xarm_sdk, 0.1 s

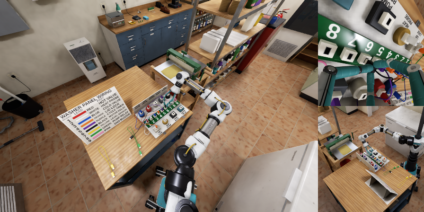R 293 -634 74, 29 52 -80, 41 69 60, 5, tips 0 -1 197, 12 5 199, -12 6 199. Base. Head -71 56. Camera 177 -79 902, 18 -53 -83, -95 -32 0
arm.set_servo_cartesian([293.0, -633.6, 73.8, 143.4, -0.8, 149.8])
arm.set_gripper_position(25)
arm.move_thumb(0.0, -1.4, 196.9)
arm.move_index(11.6, 4.8, 198.6)
arm.move_middle(-11.7, 5.6, 198.8)
base.move(0.0, 0.0, 0.0)
head.move(-71.4, 55.8)

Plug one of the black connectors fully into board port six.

arm.set_servo_cartesian([293.2, -633.5, 69.6, 142.6, -0.6, 149.3])
arm.set_gripper_position(21)
arm.move_thumb(0.0, 7.3, 193.7)
arm.move_index(-9.3, -2.4, 190.5)
arm.move_middle(9.3, -2.8, 190.6)
base.move(-0.1, -0.1, 0.0)
